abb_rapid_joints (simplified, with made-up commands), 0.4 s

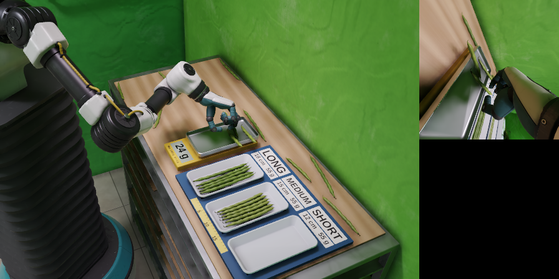R joints -19 56 107 2 -84 46, 307 -596 84, -35 -47 -81, 80 -60 0, 9, tips 17 30 106, 18 64 108, 6 43 74, -9 40 66, -21 39 59. Torso joints 428. Base. Camera -629 -1123 966, 65 41 -65, 53 -85 0
MoveAbsJ [-19.1,55.8,107.2,1.7,-83.8,46.2], v10, fine, tool0;
g_MoveTo 9.0;
Set_thumb [17.2,29.7,106.4];
Set_index [17.6,64.0,108.1];
Set_middle [5.9,43.5,73.7];
Set_ring [-9.5,39.9,65.9];
Set_little [-21.5,39.5,59.4];
Set_torso [427.7];
Set_base [0.0,0.0,0.0];

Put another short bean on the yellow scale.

MoveAbsJ [-19.0,55.9,106.5,2.0,-83.2,46.2], v300, fine, tool0;
g_MoveTo 9.5;
Set_thumb [17.3,28.9,106.6];
Set_index [17.6,63.8,108.0];
Set_middle [5.8,43.6,73.9];
Set_little [-21.3,39.5,59.4];
Set_base [31.8,97.5,-4.6];
